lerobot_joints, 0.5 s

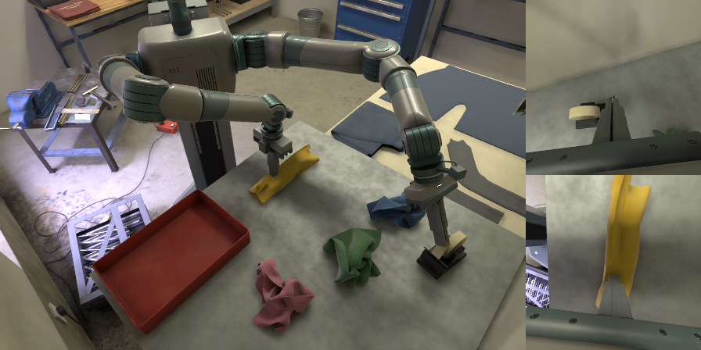R joints 109 -13 -109 98 -73 65 -14, 422 195 57, 0 0 -100, 88 48 0, 0. L joints 102 49 -107 68 -101 57 45, 851 508 146, 56 13 -82, 33 -94 7, 2. Torso joints 658. Base. Camera 1180 3 887, -67 13 -73, 25 97 -5
{"right_j1.pos": 109.5, "right_j2.pos": -12.5, "right_j3.pos": -109.1, "right_j4.pos": 98.4, "right_j5.pos": -73.1, "right_j6.pos": 65.0, "right_j7.pos": -14.5, "right_grip.pos": 0, "left_j1.pos": 102.2, "left_j2.pos": 48.7, "left_j3.pos": -106.8, "left_j4.pos": 67.7, "left_j5.pos": -100.7, "left_j6.pos": 56.6, "left_j7.pos": 44.8, "left_grip.pos": 1, "t1.pos": 658.5, "forward.pos": 0.0, "left.pos": 0.0, "turn_left.pos": 0.0}

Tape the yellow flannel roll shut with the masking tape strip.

{"right_j1.pos": 109.4, "right_j2.pos": -12.5, "right_j3.pos": -109.1, "right_j4.pos": 98.4, "right_j5.pos": -73.2, "right_j6.pos": 65.0, "right_j7.pos": -14.5, "right_grip.pos": 0, "left_j1.pos": 103.5, "left_j2.pos": 49.0, "left_j3.pos": -106.8, "left_j4.pos": 68.9, "left_j5.pos": -100.7, "left_j6.pos": 57.8, "left_j7.pos": 45.3, "left_grip.pos": 0, "t1.pos": 658.5, "forward.pos": 0.0, "left.pos": -0.1, "turn_left.pos": 0.0}
